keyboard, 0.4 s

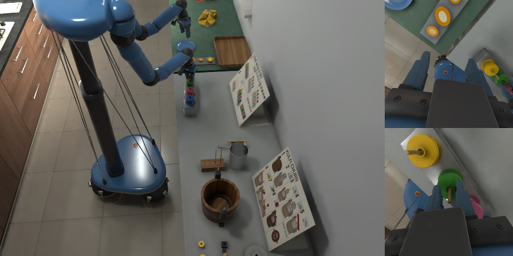R -14 1441 1719, 8 98 17, 90 0 -44, 26. L -47 1292 2009, 10 99 7, 54 0 -84, 63. Base. Camera 1587, 0 75 66, 100 0 0

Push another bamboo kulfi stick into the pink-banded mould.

R> d1 r10
